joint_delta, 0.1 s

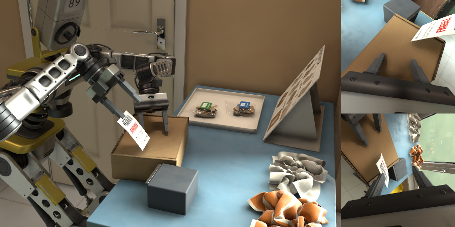R joints 106 60 -69 133 -105 92 -24, 425 -198 221, 74 5 -67, 66 5 75, 70. L joints 84 22 -76 108 -114 63 30, 457 -87 99, 40 -60 -70, -85 -53 -2, 64. Torso joints 230. Base. Camera 930 -1190 717, -32 85 -42, 93 36 1

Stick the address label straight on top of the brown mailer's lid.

R500499499498500500499500 L494509501471533488445499 B500500500
